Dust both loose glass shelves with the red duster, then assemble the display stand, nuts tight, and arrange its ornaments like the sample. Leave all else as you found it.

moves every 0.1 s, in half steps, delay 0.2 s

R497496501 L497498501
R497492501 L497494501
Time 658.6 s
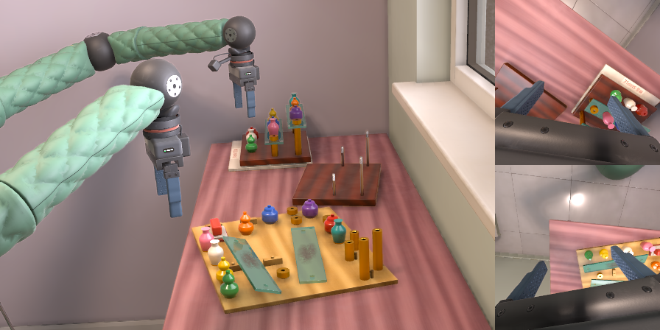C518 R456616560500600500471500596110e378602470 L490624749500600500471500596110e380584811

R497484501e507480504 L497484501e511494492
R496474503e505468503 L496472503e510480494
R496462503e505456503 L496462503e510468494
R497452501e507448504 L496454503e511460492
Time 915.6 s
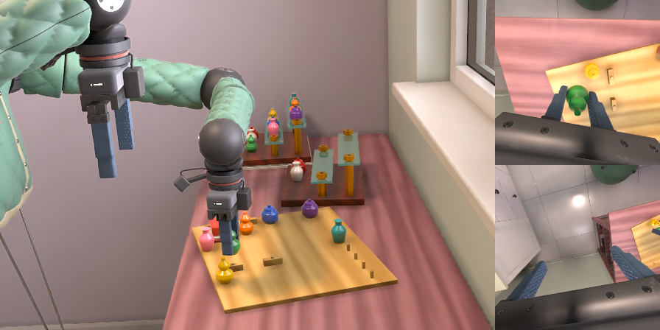C518 R451572486500600500504500600110e348557426 L482649585500600500524500597035e474596715

L530502606500498500500e471494591
L529500603500496500500
L531502609
L528502605500498500500
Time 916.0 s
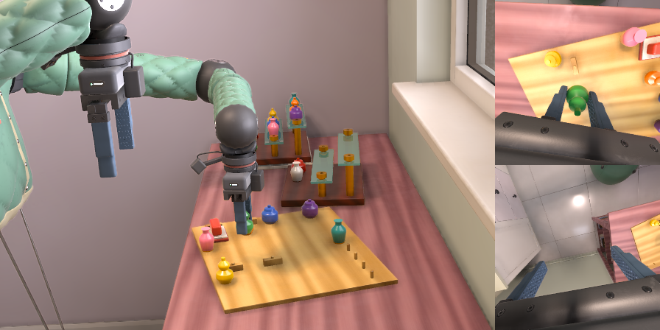C518 R451572486500600500504500600110e347557426 L489649608500600500522500598035e467595735

L529500608500498500500
L530500606502496501500e461490570
L530502606e461486565
L530502606500498500500e459484566
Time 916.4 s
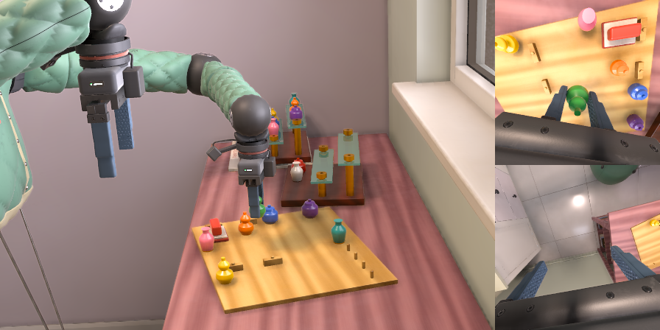C518 R451571486500600500504500600110e347557426 L496650630500600499520501598035e458593754

L530502606501498498500
L531500609501496498500
L529500603
L530500606500496500500
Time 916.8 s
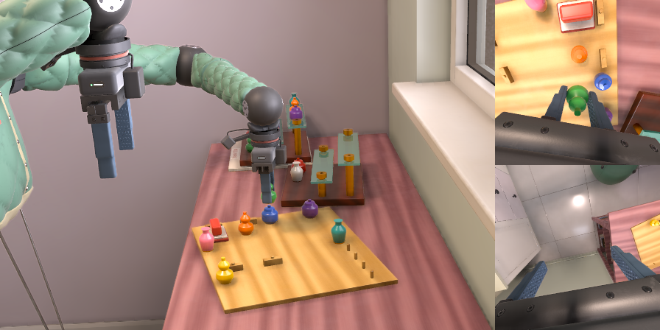C518 R451572486500600500504500600110e347557426 L503651653500600500518500598035e447590769

L530502606e458488546
L530502606500498500500e461486540
L530500606500498500500e459490539
L528502605500496500500e462496534
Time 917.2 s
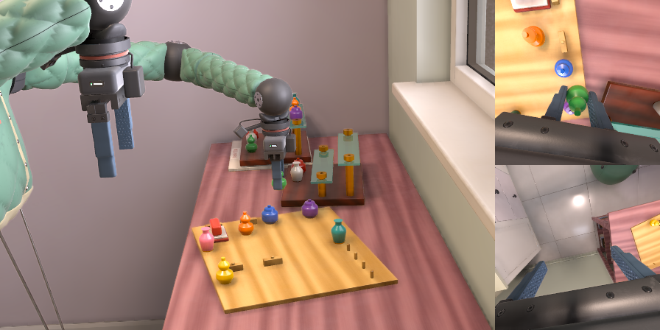C518 R451571486500600500504500600110e347557426 L510651676500600500516500599035e437587781

L530502606e463496532
L529510601501498498500e468496526
L527522595501498498500e474500520
L517546558e491514504
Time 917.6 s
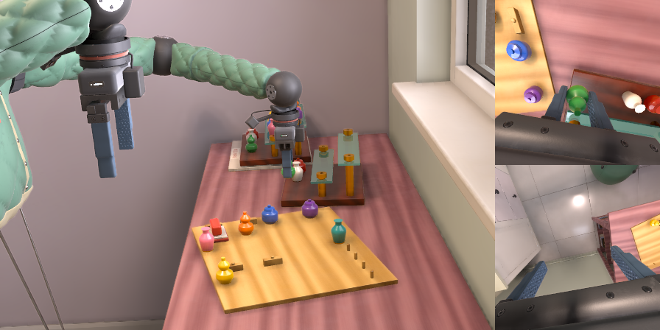C518 R451572486500600500504500600110e347557426 L517653698500600500514500599035e427586789

L505564525e504524493
L498556504
L498534499
L498512499
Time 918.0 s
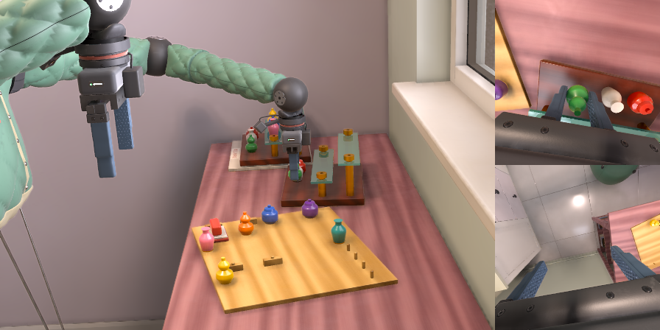C518 R451572486500600500504500600110e347557426 L520663708500600500513500599035e425589790

L497502501
hold
hold
L499498502500500500513
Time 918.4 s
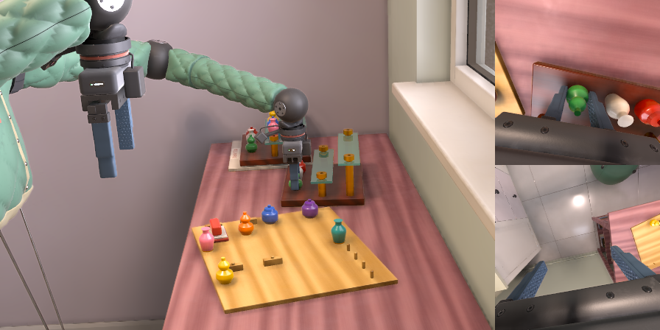C518 R451572486500600500504500600110e347557426 L520666708500600500513500599035e425589790

hold
hold
hold
L497494501
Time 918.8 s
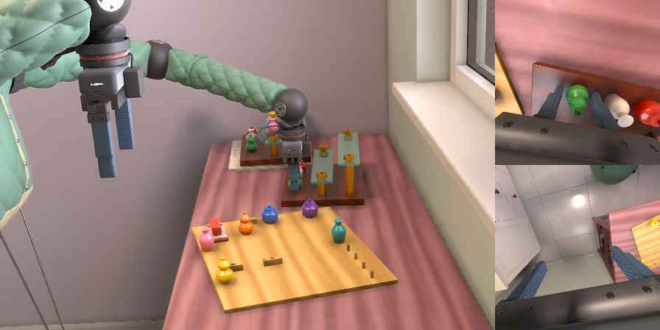C518 R451572486500600500504500600110e347557426 L520666708500600500513500599048e425589790

L497472501
L499446502
L499422502500502500500
L495416493500504500500
